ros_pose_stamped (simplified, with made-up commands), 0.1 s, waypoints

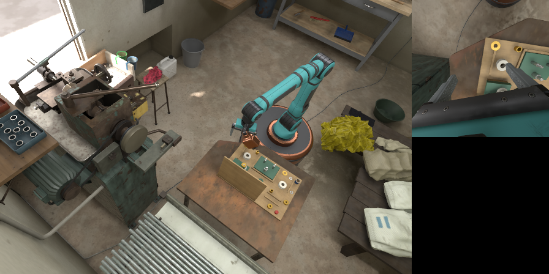R 584 -389 941, 0 0 -100, 0 100 0, 110. Base. Camera 1450 -522 2077, -57 -4 -82, -26 96 13
pose: {position: {x: 0.5841, y: -0.3892, z: 0.9414}, orientation: {x: 0.000, y: -1.000, z: 0.000, w: 0.000}}
gripper: {position: 0.1100}
base: {forward: 0.0000, left: 0.0000, turn_left: 0.000}

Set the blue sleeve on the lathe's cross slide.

idle: true
